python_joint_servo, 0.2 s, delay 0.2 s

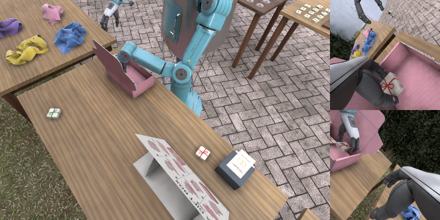R joints 40 77 -64 128 33 -38 44, 413 -265 940, 13 6 -99, 89 43 14, 72, tips 15 3 124, 21 90 126, 4 91 125. L joints 30 16 -44 95 37 -66 -26, 452 28 851, 12 6 -99, -38 92 0, 49, tips 16 -11 125, 21 -75 125, 4 -74 125. Torso joints 368. Base. Camera 552 868 1669, -25 -49 -83, -92 38 4
right.servo_j([0.697, 1.338, -1.109, 2.229, 0.584, -0.657, 0.764])
right.gripper.move(0.072)
right.move_thumb(0.015, 0.003, 0.124)
right.move_index(0.021, 0.090, 0.126)
right.move_middle(0.004, 0.091, 0.125)
left.servo_j([0.527, 0.279, -0.766, 1.665, 0.651, -1.153, -0.454])
left.gripper.move(0.049)
left.move_thumb(0.016, -0.011, 0.125)
left.move_index(0.021, -0.075, 0.125)
left.move_middle(0.004, -0.074, 0.125)
torso.move(0.368)
base.move(0.000, 0.000, 0.000)

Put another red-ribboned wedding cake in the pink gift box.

right.servo_j([0.697, 1.338, -1.109, 2.229, 0.583, -0.656, 0.765])
right.move_index(0.021, 0.090, 0.125)
right.move_middle(0.004, 0.090, 0.125)
left.servo_j([0.489, 0.263, -0.783, 1.543, 0.644, -1.023, -0.522])
left.gripper.move(0.034)
left.move_thumb(0.015, -0.018, 0.124)
left.move_index(0.021, -0.070, 0.125)
left.move_middle(0.004, -0.072, 0.124)
